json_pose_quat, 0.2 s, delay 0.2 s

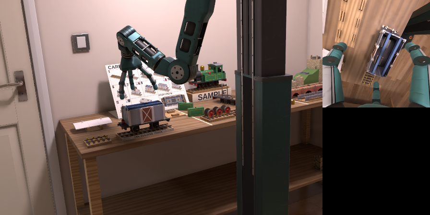R 313 -274 186, -15 -2 -99, -11 99 0, 148, tips 0 -85 152, 73 42 152, -73 42 152. Base. Camera 448 1103 436, -16 -96 -24, -98 18 -7
{"arm": {"position": [0.313, -0.274, 0.186], "rotation": [0.076, 0.055, -0.996, 0.004], "gripper": 0.148, "thumb": [0.000, -0.085, 0.152], "index": [0.073, 0.042, 0.152], "middle": [-0.073, 0.042, 0.152]}, "base": [0.000, 0.000, 0.000]}

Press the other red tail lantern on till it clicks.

{"arm": {"position": [0.280, -0.296, 0.154], "rotation": [-0.153, 0.057, -0.987, -0.008], "thumb": [0.000, -0.084, 0.152], "index": [0.072, 0.042, 0.152]}}
